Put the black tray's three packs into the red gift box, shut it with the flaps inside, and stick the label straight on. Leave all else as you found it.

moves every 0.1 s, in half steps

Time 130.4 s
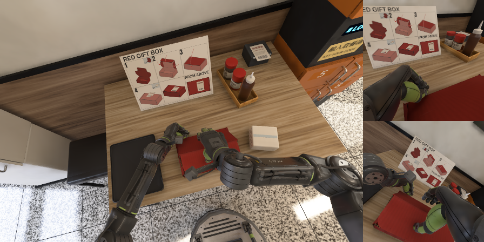C564 R504649291485599503480494598066t515506625i521587625m504587625r488588622l473590609e590628263 L484682320556582511520500402000t514457623i522449626m504449625r487449622l473447610e437636219

R497534501474498495500 Li501500500
R499530502t502502500
R501526503504500501500
R501524503515500503500t502503499
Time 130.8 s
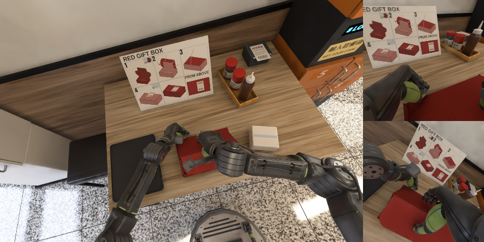C564 R504656291488599490478507597068t515504625i521587625m504587625r488588622l473590609e588630262 L484682320556582511520500402000t514457623i523449626m504449625r487449622l473447610e437636219

R501526503519500503500
R499528504518500505500t502506500e516514494
R499528509514500504500t502507500 Lt499499499
R499526512511500502500t502507501
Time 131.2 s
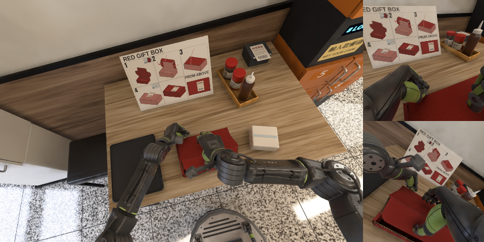C564 R503662293485599501477496597069t515503624i521587625m504587625r488588622l473590609e591633261 L484682320556582512520500402000t514456623i523449626m504449625r487449622l473447610e437636219

R499528512509502501500t502508501
R501524503t502508501
R503518492t501510501 Li500499500
R506518487509500501500
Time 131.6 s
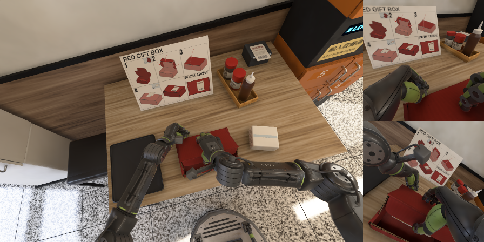C564 R503667293485599504478493597066t517506624i521587625m504587625r488588622l473590609e592636260 L484682320556582511520500402000t514457623i523449626m504449625r487449622l473447610e437636219

R506522484517500504500t500508500
R506526484517500504500
R505524489511500502500t499506500
R504522491m500497501 Lt499500499
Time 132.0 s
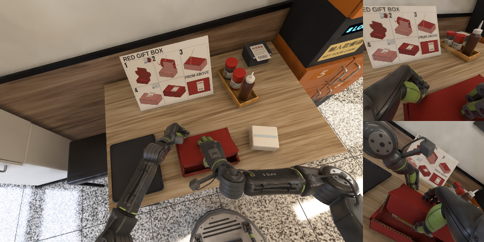C564 R503670291483597514478482596066t517508625i521588625m504590625r488588622l473590609e594640258 L484682320556582512520500402000t514457623i522449626m504449625r487449622l473447610e437636219

R504522491t498502500i500502500m499499501r500502500l500502499
R504520491489500498500t498501500i500503500m499498501
R504516491483500496500t498500500i500503500m499498501r500503500l500503499
R504514491481500497500t499499500i500505500m499499501r500505500l499505498
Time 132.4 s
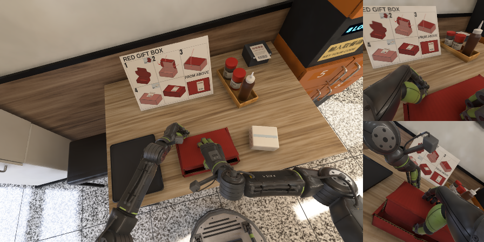C564 R504672289483598512478485596074t515503624i521591625m504594625r488591622l473589609e594641258 L484682320556582512520500402000t514456622i522449626m504449625r487449622l473447610e437636219

R506514487481500497500t499500500i500503500r500505499l499506498
R506512487481500497500t500499500i500504500m500500501r500504500l499506498
R504512486483502496500t500499501
R506512484485502497500t501495501i500504500m500501501r500503500l500505498
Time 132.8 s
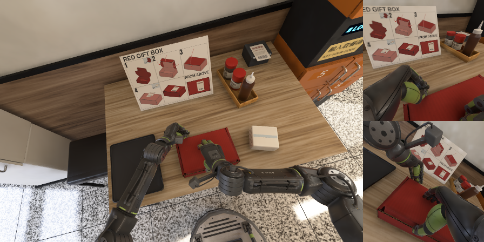C564 R504674287486599501478496597081t514500624i521595625m504598625r487596622l472595607e593641258 L484682320556582511520500402000t514457622i522449626m504449625r487449622l473447610e437636219

R506512484485500497500t501496500m499499500r500502500
R504512486487500498500t501496499i500503500m499500500r500503500l500503498
R505514489488500497500
R503512492m500497501e501496503
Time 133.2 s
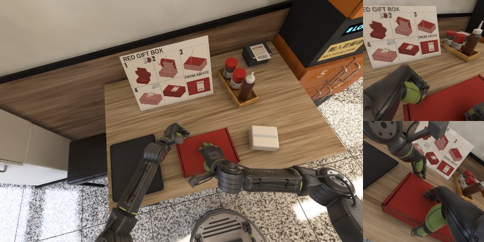C564 R505676284487599493478504597089t515496624i521599625m504601625r487599622l473599605e593641257 L484682320556582511520500402000t514457622i522450626m504449625r487449622l473447610e437636219

R502508497496500499500t500499500l500499501
Rm500496501
Rl500499501
R503506495t500503500i500498500m500495501r500498500
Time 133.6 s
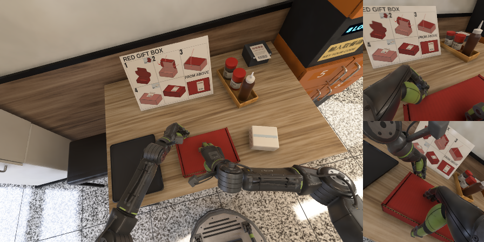C564 R505676284487599492478505597091t515494624i521599625m504601625r487599622l472598606e593640258 L484682320556582511520500402000t514457622i522450626m504449625r487449622l473447610e437636219

R503490495t500513500i500488500m500486501r500488500l500490504 L491488496
R503466495m500487501 L474468495500498500500
R511438505503500499500t500511500i500489500m500488500r500488500l500489503 L457444495502498501500
R525426517510500499500t500512500i500489500m500488500r500488500l500488500 L454436493
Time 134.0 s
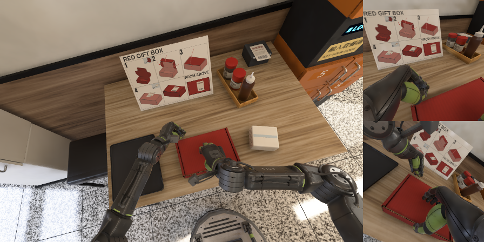C564 R506670284488599492478505597065t515507624i521587626m504588626r487587622l473588610e593638259 L479676319556582512521500402000t513458622i522450625m504449625r487449622l473447610e433634217

R550438536521498502500t500512500i500488500m500488500r500488500l500490500 L459442482503510507500
R571458552531498501500t500511500i500488500m500488500r500488500l500491499 L471458468504526512500
R585470564538498501500t500509500i500489500m500489500r500493500l500496500e586484490 L481472461506536516500
R588476566539498502500t500507500i500494500m500494500r500495500l500496500e592484482 L490484457508540517500
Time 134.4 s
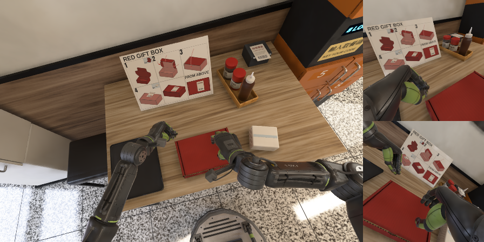C564 R520660296487598513477485596037t515520625i521572626m504572626r487573622l473575609e607633259 L471667313551586506505504400000t513458622i522450625m504449625r487449622l473447610e427629213

R588480563538498501500t500503500i500496500m500496500r500496500l500496500e589490475 L494492455508542517500
R588486563539500500500t500500499l500496500e584496467 L495494453506542516500
R585492564539500500500t500505499i500496499m500497499e579500461 L496494456506542516500
R585498564539498502500t500502500i500500499m500499500e572502457 L496492456506542516500
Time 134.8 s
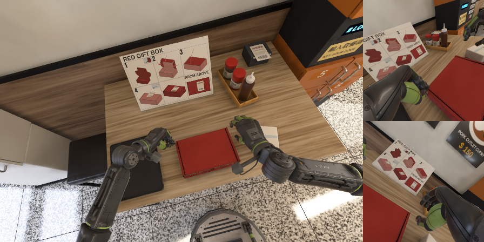C564 R536657310487592537476461589030t515523624i521568626m504569626r487569622l473571609e626631253 L470666305541591497477507403000t513458622i522450625m504449625r487449622l473447610e424628210

R583506563538498501500i500501500e563508456 L497494455506540516500
R585512564538500501500m500501500e553512456 L494492455508540517500
R580516563538500501500e539518459 L494492455508542517500i500498500
R579522562538498501500e528526461 L494494455506542516500t500497500
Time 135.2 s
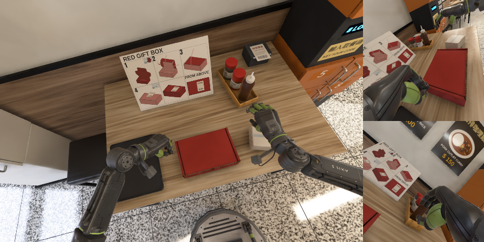C564 R556659327485576564476435572028t515526624i521569625m504568625r487569622l473571609e638634243 L468665294525596491444507417000t513458622i522450625m504449625r487449622l473447610e421627207

R579524562538498501500e517534463 L494494455506540516500
R576522558537498503500e502542468 L497494455506540516500
R568518550531500501500e492542476 L496494456506538516500
R553516540524500499500e486538486 L495494461506534513500
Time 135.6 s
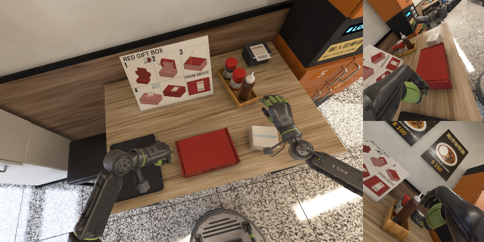C564 R572664341483557580476419553028t515526624i521569625m504568625r487569622l473571609e640641236 L467664284510599491422502438000t513458623i522450625m504449625r487449622l473447610e419625205

R530510523517500499500 L496496473503522509500
R512502508
L499498497500502500500
hold
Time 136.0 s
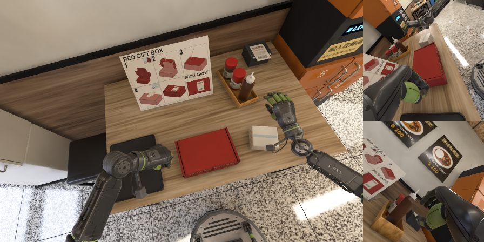C564 R576665344483552584476415547028t515526624i521569625m504568625r487569622l473571609e638645235 L466664281505600492416500446000t513458623i522450625m504449625r487449622l473447610e419624205

hold
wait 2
R499496497
R497496498 L502498497
hold
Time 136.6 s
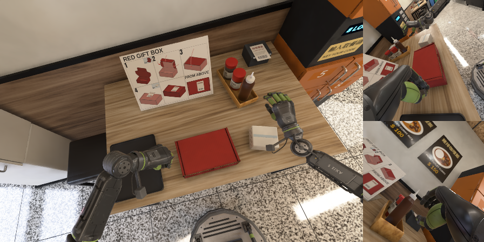C564 R576665344483551584476415547028t515526624i521569625m504568625r487569622l473571609e638645235 L466664281505600492416500446000t513458623i522450625m504449625r487449622l473447610e419624205

hold
hold
B501499500
B507495500
B517489500
